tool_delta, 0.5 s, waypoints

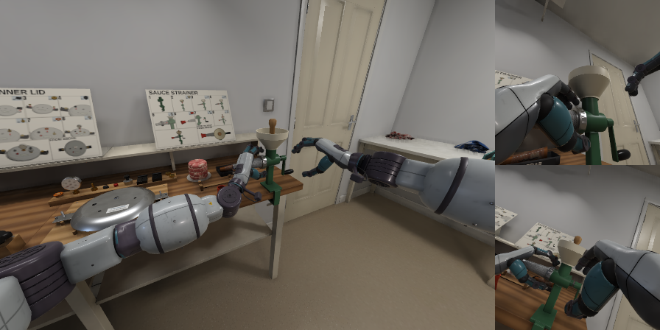R 211 239 595, -55 62 56, -29 -77 57, 76, tips 21 9 153, 30 106 155, 6 106 155. L 61 270 666, 60 23 77, 21 88 -43, 77, tips 21 -9 153, 30 -107 155, 6 -106 154. Base. Head -4 23. Camera 1264, 0 39 92, 100 0 0

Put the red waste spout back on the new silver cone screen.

R500500500t500500500i500500500m500500500 L516500436503497491499t500499500i500499499m500500500 B500500500
